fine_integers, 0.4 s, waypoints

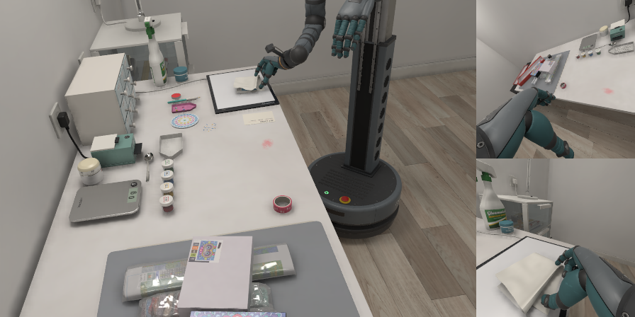R 281 -294 771, 29 -48 -83, -64 -74 21, 44, tips 16 6 125, 15 87 125, 6 43 73, -10 40 65, -21 39 59. L 478 151 1049, 0 0 -100, -100 0 0, 96, tips 15 12 123, 21 -106 124, 4 -106 125, -13 -107 122, -28 -104 102. Camera 1471 609 1459, -61 -54 -58, -61 78 -9
28117,-29363,77150,25452,-8580,6270,4383,1573,635,12494,1524,8698,12549,591,4336,7292,-976,4041,6489,-2111,3926,5880,47792,15088,104869,22214,-22186,-19,9600,1508,1198,12309,2109,-10566,12423,399,-10620,12530,-1253,-10689,12154,-2814,-10437,10222

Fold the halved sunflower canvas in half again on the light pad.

27731,-29815,76314,26199,-9753,7184,5486,1492,-258,12404,1524,9512,12546,589,4332,7314,-978,4041,6501,-2111,3926,5980,47785,15037,104890,22225,-22197,-48,9600,1508,1198,12309,2109,-10566,12423,399,-10620,12530,-1253,-10689,12154,-2814,-10437,10222
